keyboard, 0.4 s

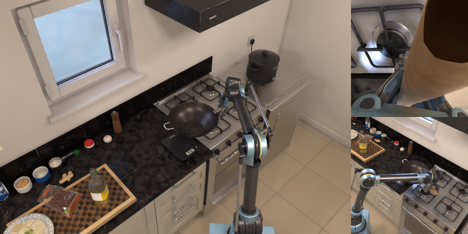R 269 1424 1511, -25 96 -13, 41 -2 -91, 3. Camera 1532, -1 69 73, 100 2 0

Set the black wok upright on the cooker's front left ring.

> d71 f5 w52 k1 e3 x3
